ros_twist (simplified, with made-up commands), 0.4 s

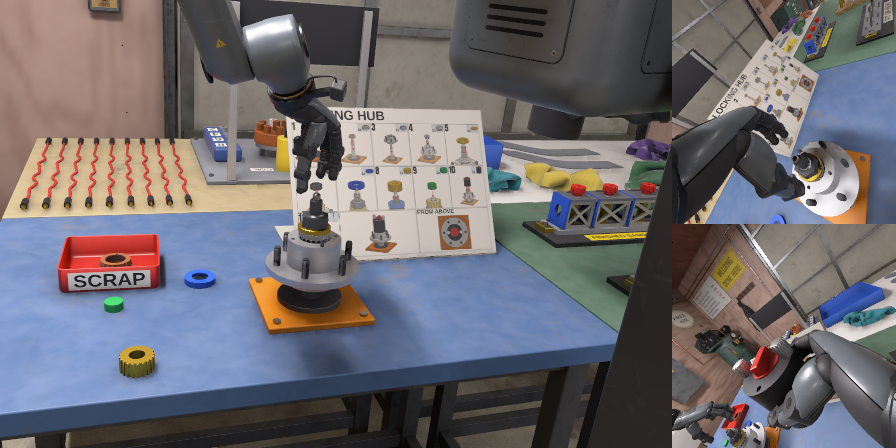R 349 -351 345, 41 88 -26, 91 -42 0, 76, tips 9 1 123, 28 93 125, 6 95 124, -17 95 121. L 481 25 219, 0 0 -100, -51 86 0, 67, tips 17 -4 124, 27 -89 125, 6 -88 125, -13 -40 66. Base. Camera -294 539 505, 76 -55 -36, -56 -83 8

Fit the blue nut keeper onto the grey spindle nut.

right_twist: {linear: {x: 0.000, y: 0.000, z: 0.000}, angular: {x: 0.00, y: 0.00, z: 0.00}}
right_gripper: {position: 0.062}
right_thumb: {thumb_x: 0.000, thumb_y: 0.000, thumb_z: 0.000}
right_index: {index_x: 0.000, index_y: 0.000, index_z: 0.000}
right_middle: {middle_x: 0.000, middle_y: 0.000, middle_z: 0.000}
right_ring: {ring_x: 0.000, ring_y: 0.003, ring_z: -0.002}
left_twist: {linear: {x: 0.057, y: 0.048, z: -0.056}, angular: {x: 0.00, y: -0.01, z: 0.56}}
left_gripper: {position: 0.067}
left_thumb: {thumb_x: 0.000, thumb_y: 0.000, thumb_z: 0.000}
left_index: {index_x: 0.000, index_y: 0.000, index_z: 0.000}
left_middle: {middle_x: 0.000, middle_y: 0.000, middle_z: 0.000}
left_ring: {ring_x: 0.000, ring_y: 0.000, ring_z: 0.000}
cmd_vel: {linear: {x: 0.000, y: 0.000}, angular: {z: 0.000}}
